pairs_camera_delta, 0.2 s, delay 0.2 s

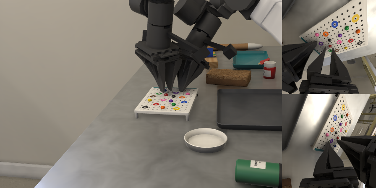R 102 -16 828, -53 85 -3, -65 -43 -62, 0. L 60 -17 807, -4 87 50, -85 24 -48, 19. Camera 1157, -7 -94 -33

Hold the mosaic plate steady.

R: position x=+0 y=+0 z=+0 rotation rx=-0.1 ry=-0.1 rz=+0.3 | L: position x=+0 y=+1 z=+0
